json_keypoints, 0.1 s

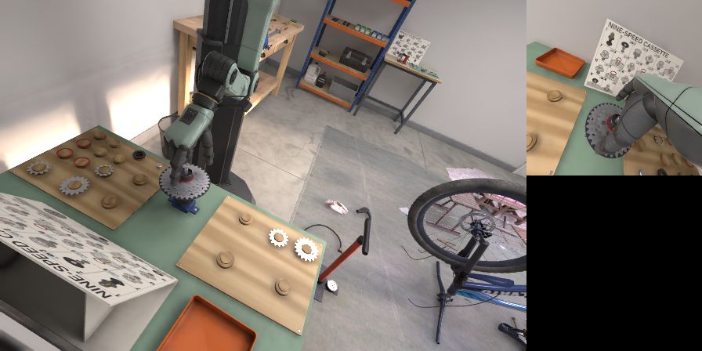R 453 -300 161, 17 6 -98, 49 -87 3, 71, tips 20 -6 149, 19 117 150, 8 52 90, -13 49 79. Base. Camera 900 -448 637, -56 48 -68, 43 87 26
{"arm": {"points": [432.2, -307.6, 279.2, 430.4, -260.1, 159.9, 474.8, -339.9, 162.5], "thumb": [19.6, -5.9, 148.6], "index": [19.4, 116.9, 150.2], "middle": [7.9, 52.4, 89.8], "ring": [-13.3, 48.6, 79.4]}, "base": [0.0, 0.0, 0.000]}

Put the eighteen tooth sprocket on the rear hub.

{"arm": {"points": [462.7, -278.1, 268.0, 458.5, -234.4, 149.8, 505.5, -296.1, 150.8], "thumb": [19.6, 5.1, 148.5], "index": [19.4, 106.5, 150.1], "middle": [8.0, 52.4, 89.9], "ring": [-13.2, 48.6, 79.5]}, "base": [0.1, 0.0, 0.000]}
